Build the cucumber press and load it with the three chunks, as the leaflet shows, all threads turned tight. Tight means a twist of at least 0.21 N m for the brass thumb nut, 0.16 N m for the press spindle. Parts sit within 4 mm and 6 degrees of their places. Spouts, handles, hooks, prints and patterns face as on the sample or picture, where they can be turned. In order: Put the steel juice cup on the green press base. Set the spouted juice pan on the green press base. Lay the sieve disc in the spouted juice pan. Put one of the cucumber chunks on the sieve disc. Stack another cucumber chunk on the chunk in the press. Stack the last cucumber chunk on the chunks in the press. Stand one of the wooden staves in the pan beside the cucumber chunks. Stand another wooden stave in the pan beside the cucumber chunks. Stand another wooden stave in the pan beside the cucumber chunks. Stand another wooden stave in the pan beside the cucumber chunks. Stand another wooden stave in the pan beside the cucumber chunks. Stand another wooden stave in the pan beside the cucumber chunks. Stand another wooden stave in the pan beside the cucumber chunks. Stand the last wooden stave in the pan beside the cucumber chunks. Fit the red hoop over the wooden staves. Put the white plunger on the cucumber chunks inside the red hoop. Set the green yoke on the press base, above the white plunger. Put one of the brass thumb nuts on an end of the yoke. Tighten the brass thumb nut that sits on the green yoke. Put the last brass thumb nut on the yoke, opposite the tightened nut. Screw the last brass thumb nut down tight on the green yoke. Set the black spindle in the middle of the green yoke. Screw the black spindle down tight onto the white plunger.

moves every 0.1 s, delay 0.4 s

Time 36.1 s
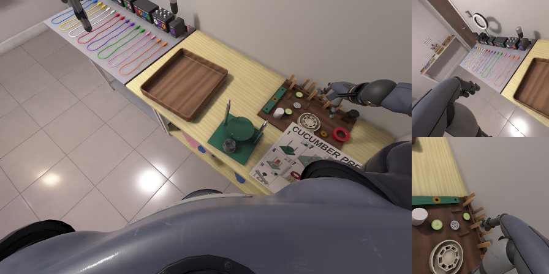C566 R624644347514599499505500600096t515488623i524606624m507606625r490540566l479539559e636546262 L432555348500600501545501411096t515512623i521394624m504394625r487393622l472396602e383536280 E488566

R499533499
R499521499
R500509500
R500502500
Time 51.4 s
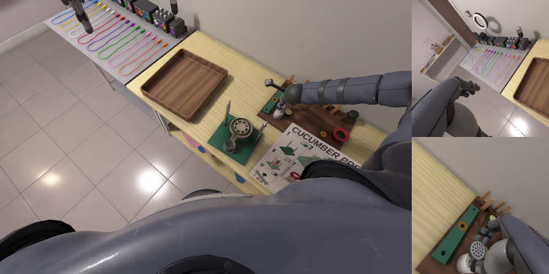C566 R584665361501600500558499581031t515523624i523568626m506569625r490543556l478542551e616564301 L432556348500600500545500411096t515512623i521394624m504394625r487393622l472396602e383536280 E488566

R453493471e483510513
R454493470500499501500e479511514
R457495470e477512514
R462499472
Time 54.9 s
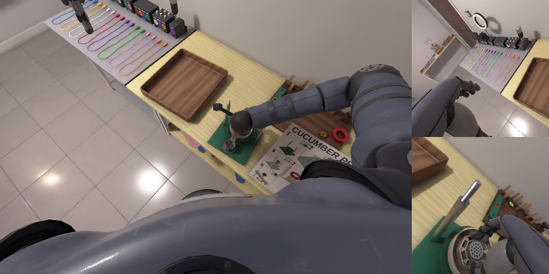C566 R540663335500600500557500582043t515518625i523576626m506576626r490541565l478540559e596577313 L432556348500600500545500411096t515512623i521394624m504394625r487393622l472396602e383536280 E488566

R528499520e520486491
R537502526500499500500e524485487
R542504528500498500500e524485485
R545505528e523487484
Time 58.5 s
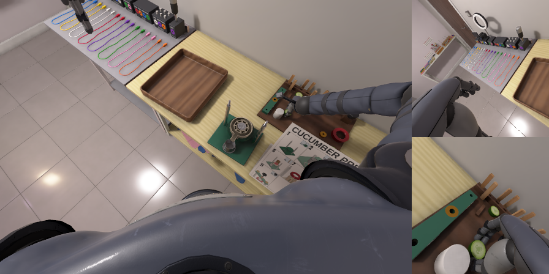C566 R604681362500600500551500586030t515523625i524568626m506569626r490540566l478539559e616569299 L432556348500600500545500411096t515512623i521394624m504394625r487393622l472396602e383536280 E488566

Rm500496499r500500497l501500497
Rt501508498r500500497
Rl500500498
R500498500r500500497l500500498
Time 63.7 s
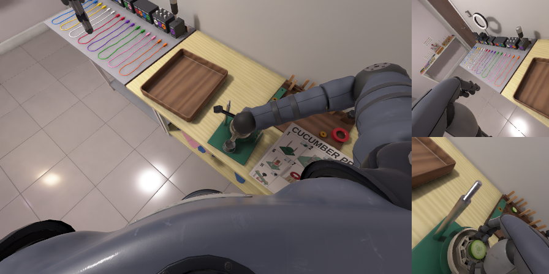C566 R540662335500600500550500587044t515518625i524576626m506576626r490540566l479539559e598575313 L432556348500600500545500411096t515512623i521394624m504394625r487393622l472396602e383536280 E488566

R510490507500502500500e508489499
R519496513500504500500
R530502520500506500500
R538506524500507500500
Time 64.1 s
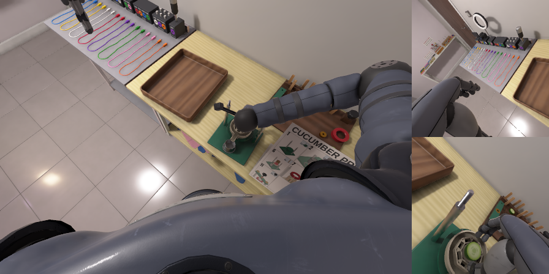C566 R540657335500600500550500587045t515517625i524577626m506577626r490540566l479539560e600573312 L432556348500600500545500411096t515512623i521394624m504394625r487393622l472396602e383536280 E488566

R542508527500508500500e518490488
R543508528500509500500e514490491
R543508528500509500500e512491492
R543508528500508500500
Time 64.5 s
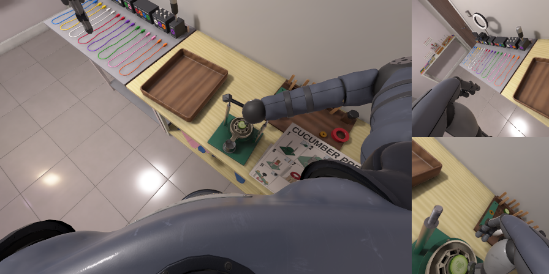C566 R552657342500600500556500583045t515517625i524577626m506577626r490540566l478539560e607568309 L432556348500600500545500411096t515512623i521394624m504394625r487393622l472396602e383536280 E488566

R544508529501508500500
R544509528501509500500
R544509528500509500500
R543508528500509500500e498500502
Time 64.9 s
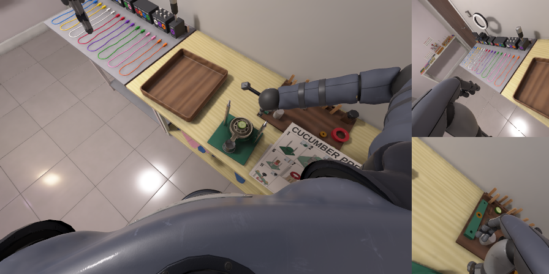C566 R568660353500600500565500576045t515517625i524577626m506577626r490540566l478539560e611566306 L432556348500600500545500411096t515512623i521394624m504394625r487393622l472396602e383536280 E488566

R543508528500509499500e495501505
R542508529500508499500e493504506
R542509529501508500500e491507507
R542509528501509500500
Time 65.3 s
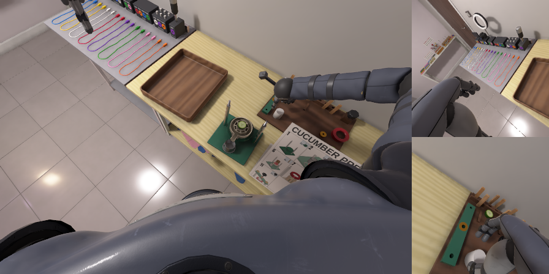C566 R587664365499600500574501567045t515517625i524577626m506577626r490540566l478539560e613565304 L432556348500600500545500411096t515512623i521394624m504394625r487393622l472396602e383536280 E488566

R539511524500508500500
R533512521500506499500
R521512514501504499500
R510510507
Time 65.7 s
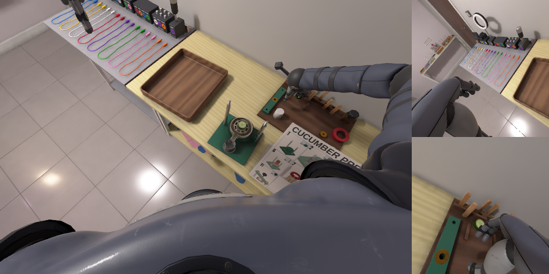C566 R607668379500600500583500556045t515517625i524577626m506577626r490540566l479539560e609568307 L432556348500600500545500411096t515512623i521394624m504394625r487393622l472396602e383536280 E488566

R504506502
R501502500500501500500
R500500499500501500500
hold
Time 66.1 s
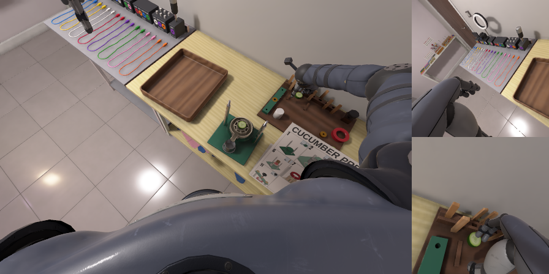C566 R617673385500600500586500550045t515517625i524577626m506577626r490540566l478539560e603573309 L432556348500600500545500411096t515512623i521394624m504394625r487393622l472396602e383536280 E488566

R500500500
R500503500
R500506500
R500508500
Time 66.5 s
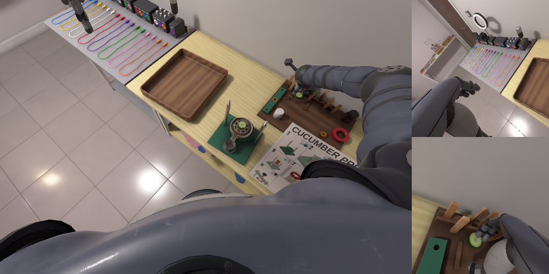C566 R617674385500600500587500550045t515517625i524577626m506577626r490540566l478539560e602575310 L432556348500600500545500411096t515512623i521394624m504394625r487393622l472396602e383536280 E488566

R500508500
R500507500
R500505500
R498503498
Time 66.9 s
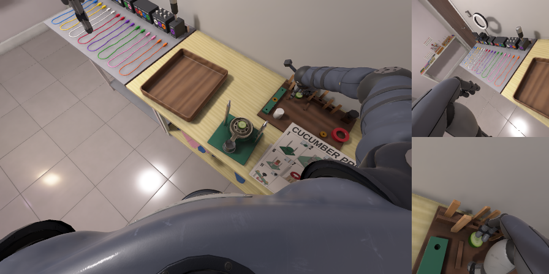C566 R617676385500600500587500550045t515517625i524577626m506577626r490540566l478539560e600576310 L432556348500600500545500411096t515512623i521394624m504394625r487393622l472396602e383536280 E488566

R495502494
R492502491i500500499
R491501489
R490501488
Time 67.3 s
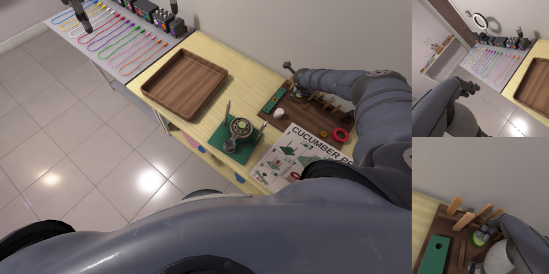C566 R617678385500600500587500550046t515517625i524577626m506577626r490540566l478539560e599578310 L432556348500600500545500411096t515512623i521394624m504394625r487393622l472396602e383536280 E488566

R490501488e506493498
R492501490
R494501492
R497497495
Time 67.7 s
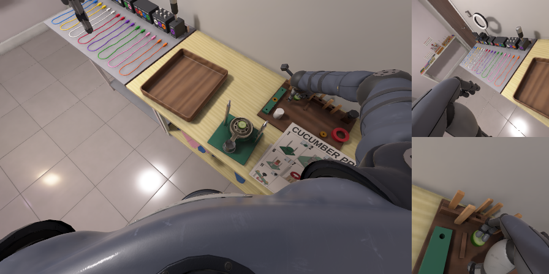C566 R614678382500600500587499550046t515517625i524577625m506577625r490540566l478539560e601577309 L432556348500600500545500411096t515512623i521394624m504394625r487393622l472396602e383536280 E488566

R499493499
R504493502500498500500
R507497504500496500500
R511500506500494500500
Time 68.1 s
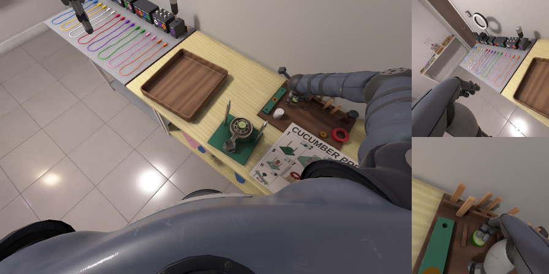C566 R611678378500600500587500550046t515517625i524577625m506577625r490540566l478539560e604575309 L432556348500600500545500411096t515512623i521394624m504394625r487393622l472396602e383536280 E488566

R513501507500492500500
R512501506500493500500
R509501505500495500500
hold
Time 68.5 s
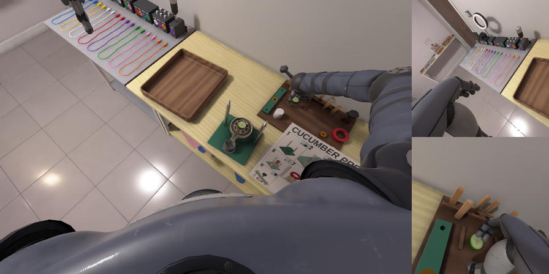C566 R613676379500600500585500553046t515517625i524577625m506577626r490540566l478539560e605573308 L432556348500600500545500411096t515512623i521394624m504394625r487393622l472396602e383536280 E488566

hold
hold
hold
R500504500
